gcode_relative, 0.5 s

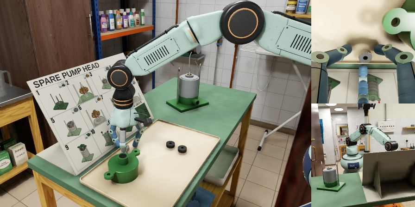R 585 260 821, 0 0 -100, 50 86 0, 46, tips 0 -32 149, 27 16 149, -26 15 148. Base. Camera 147 805 1296, 46 -78 -42, -86 -51 1

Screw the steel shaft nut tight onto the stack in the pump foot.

G91 G1 X0.0 Y0.0 Z0.0 A0.0 B0.0 C0.0 S17.0
M100 (thumb) 0.0 19.7 -2.8
M100 (index) -13.6 -8.4 -1.6
M100 (middle) 13.9 -7.3 -1.9
